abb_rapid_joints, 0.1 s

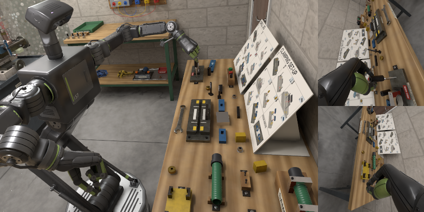R joints 83 86 -62 95 110 -74 -65, 452 -449 201, 35 -20 -91, 40 91 -4, 0, tips 14 37 123, 19 48 125, 6 44 68, -10 41 60, -22 40 55. L joints 93 89 -88 88 110 -52 -73, 490 529 134, 43 30 -85, -58 82 0, 6, tips 16 -32 124, 16 -60 125, 7 -45 63, -10 -43 56, -22 -41 51. Torso joints 383. Base. Camera 795 -768 703, -34 77 -54, 94 33 -12
T_ROB_R: MoveAbsJ [82.8,86.1,-61.9,94.9,109.9,-74.1,-64.9], vmax, fine, tool0;
T_ROB_R: g_MoveTo 0.0;
T_ROB_R: Set_thumb [14.0,37.4,123.4];
T_ROB_R: Set_index [18.8,48.4,124.8];
T_ROB_R: Set_middle [6.1,43.8,68.1];
T_ROB_R: Set_ring [-9.8,41.4,60.3];
T_ROB_R: Set_little [-21.8,39.6,54.8];
T_ROB_L: MoveAbsJ [92.5,89.0,-87.7,87.6,110.0,-51.6,-73.0], vmax, fine, tool0;
T_ROB_L: g_MoveTo 6.2;
T_ROB_L: Set_thumb [16.0,-31.6,124.0];
T_ROB_L: Set_index [16.2,-60.3,125.1];
T_ROB_L: Set_middle [6.8,-45.3,62.8];
T_ROB_L: Set_ring [-10.0,-43.1,55.8];
T_ROB_L: Set_little [-21.9,-41.4,51.2];
Set_torso [383.5];
Set_base [0.0,0.0,0.0];

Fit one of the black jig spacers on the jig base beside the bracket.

T_ROB_R: MoveAbsJ [82.8,86.0,-61.9,94.9,109.9,-74.1,-64.8], vmax, fine, tool0;
T_ROB_R: Set_thumb [14.6,41.3,122.5];
T_ROB_R: Set_index [18.8,49.4,124.8];
T_ROB_R: Set_middle [6.1,43.8,68.0];
T_ROB_R: Set_ring [-10.0,41.6,60.5];
T_ROB_R: Set_little [-21.0,40.1,55.5];
T_ROB_L: MoveAbsJ [90.3,89.0,-89.0,87.4,111.3,-48.5,-74.8], vmax, fine, tool0;
T_ROB_L: g_MoveTo 0.0;
T_ROB_L: Set_thumb [18.3,-47.6,119.0];
T_ROB_L: Set_index [18.6,-45.0,119.9];
T_ROB_L: Set_middle [6.8,-45.3,62.7];
T_ROB_L: Set_ring [-10.1,-43.4,55.5];
T_ROB_L: Set_little [-21.5,-41.4,51.4];
